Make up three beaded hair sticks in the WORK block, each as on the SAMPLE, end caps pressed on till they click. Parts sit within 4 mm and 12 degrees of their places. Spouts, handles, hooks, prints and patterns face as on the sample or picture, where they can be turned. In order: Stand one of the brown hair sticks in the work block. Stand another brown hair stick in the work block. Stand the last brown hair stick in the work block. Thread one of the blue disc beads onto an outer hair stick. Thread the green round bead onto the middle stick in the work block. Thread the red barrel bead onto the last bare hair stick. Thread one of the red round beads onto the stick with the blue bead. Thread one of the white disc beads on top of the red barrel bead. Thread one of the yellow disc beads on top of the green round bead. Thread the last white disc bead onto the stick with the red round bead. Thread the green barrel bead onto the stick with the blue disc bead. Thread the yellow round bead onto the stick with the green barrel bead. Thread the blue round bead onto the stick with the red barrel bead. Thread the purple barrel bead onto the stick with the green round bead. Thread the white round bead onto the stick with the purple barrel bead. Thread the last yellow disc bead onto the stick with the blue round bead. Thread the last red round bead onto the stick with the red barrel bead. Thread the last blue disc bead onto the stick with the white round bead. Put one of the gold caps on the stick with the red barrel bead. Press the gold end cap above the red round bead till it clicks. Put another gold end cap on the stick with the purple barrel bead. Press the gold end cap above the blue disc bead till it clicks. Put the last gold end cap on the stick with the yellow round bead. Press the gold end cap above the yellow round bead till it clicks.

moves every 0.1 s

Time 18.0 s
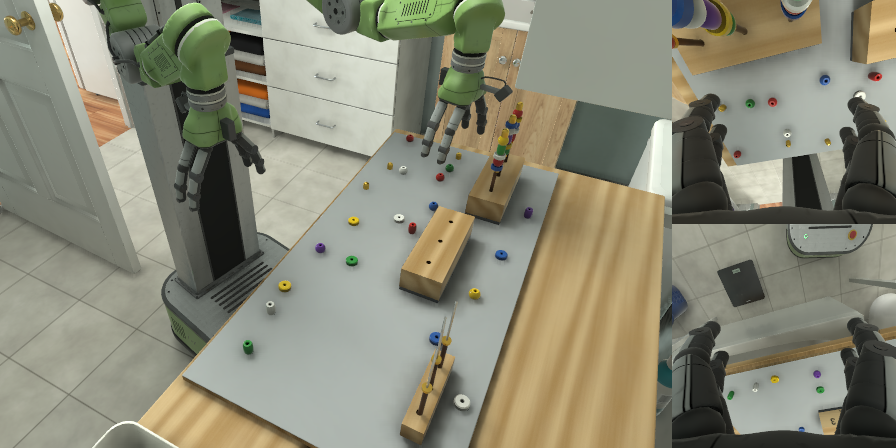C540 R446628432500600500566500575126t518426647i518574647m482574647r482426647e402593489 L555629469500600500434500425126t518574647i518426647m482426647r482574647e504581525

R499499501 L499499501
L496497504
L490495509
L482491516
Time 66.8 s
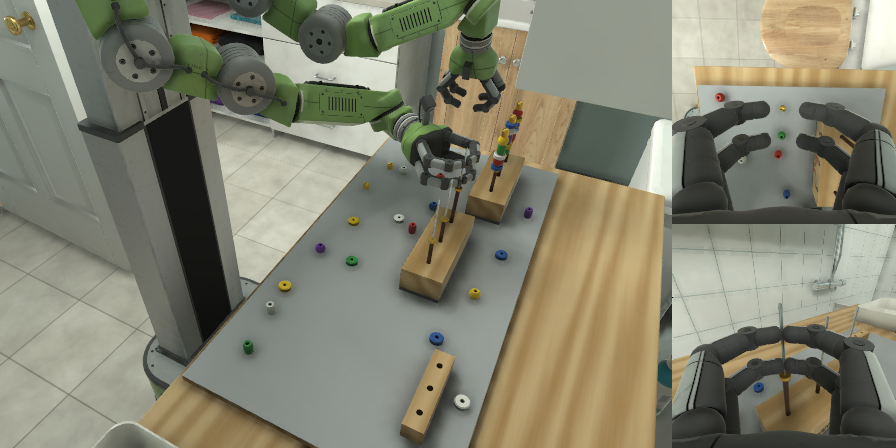C540 R551620425548502412412500452000t518491630i518506630m482507630r482493630e456589451 L569626502514596526589500454026t518521631i518479631m482479631r482521631e491591510

R499505499
R498505500
R498504500
R498505499
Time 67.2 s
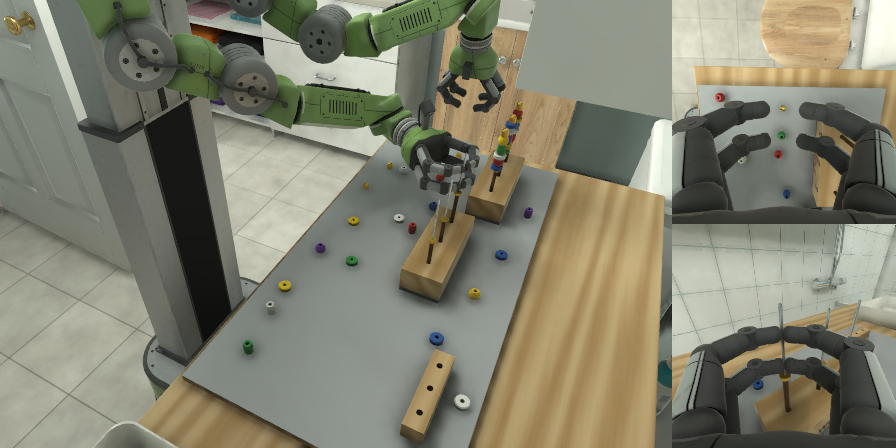C540 R551623426548502412412500452000t518491630i518506630m482507630r482493630e457590452 L569626502514596526589500454026t518521631i518479631m482479631r482521631e491591510

R498505499
R498505499
R498504500
R498504500t500503498i500496498m500495497r500505497
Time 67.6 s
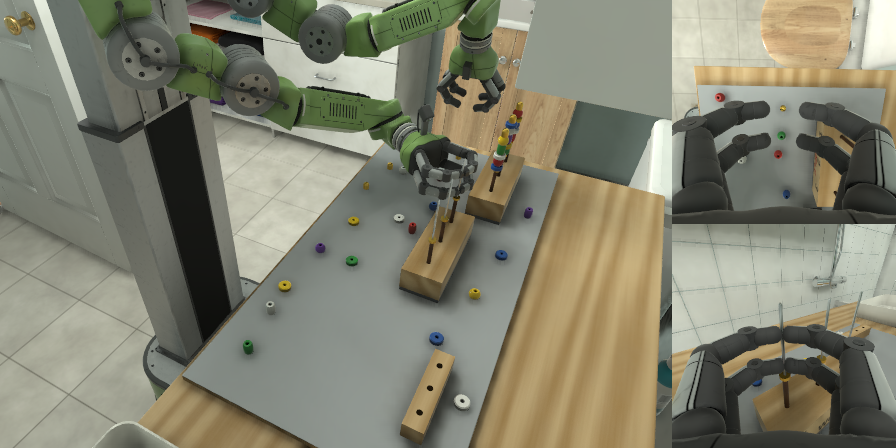C540 R551625425548502412412500452000t518491630i518506630m482507630r482493630e457590452 L569626502514596526589500454026t518521631i518479631m482479631r482521631e491591510

Rt500501499i500499499m500498499r500502499
Rt500499500i500501500m500501500r500499500
Rt500498500i500501500m500501500r500499500
R499500499t500498500i500502500m500502500r500498500
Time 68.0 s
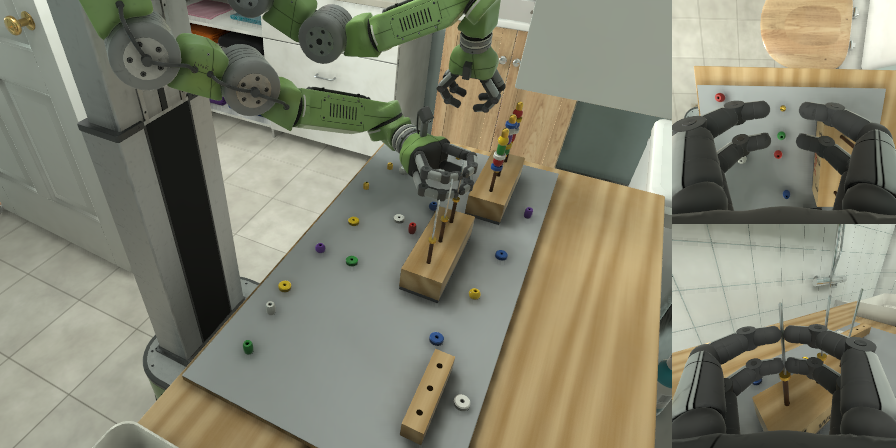C540 R551626425548502412412500452001t518490630i518508630m482508630r482491630e458590452 L569626502514596526589500454026t518521631i518479631m482479631r482521631e491591510

Rt500498500i500502500m500502500r500498500
Rt500496500i500504500m500504500r500496500
Rt500497500i500505500m500504500r500496500
Rm500504500
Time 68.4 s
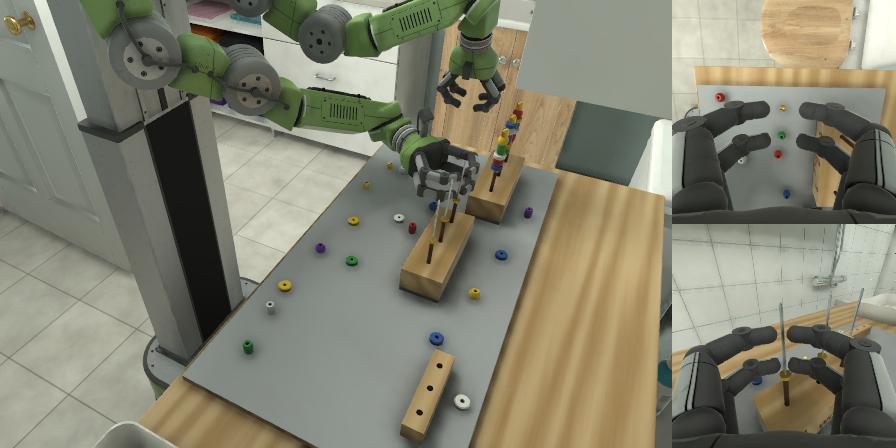C540 R551626425548502412412500452009t518486630i518511630m482512630r482488630e458590452 L569626502514596526589500454026t518521631i518479631m482479631r482521631e491591510

hold
Rt500500501
Ri500501501
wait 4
R498499499r500499501
hold
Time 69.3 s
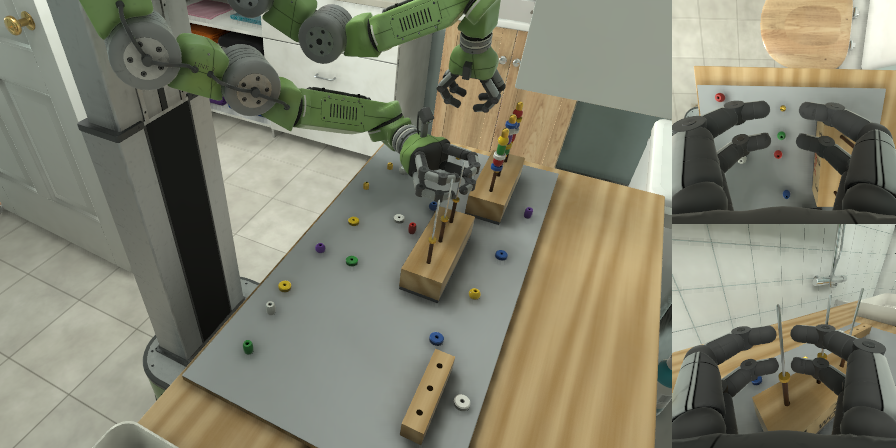C540 R551626425548502412412500452012t518486631i518514631m482514630r482486630e458590452 L569626502514596526589500454026t518521631i518479631m482479631r482521631e491591510

hold
hold
R492497507
R484496511
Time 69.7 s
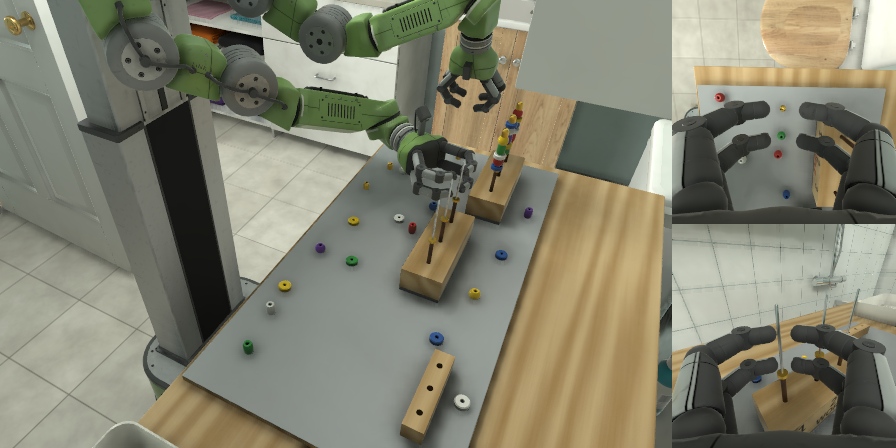C540 R550626426548502412412500452012t518486631i518514631m482514630r482486631e457590452 L569626502514596526589500454026t518521631i518479631m482479631r482521631e491591510

R470497499
R459496482501501500500t500497500i500503500m500502500r500498500
R457487474505503503500t500492500i500508500m500508500r500492500
R463477474510505505500m500507500
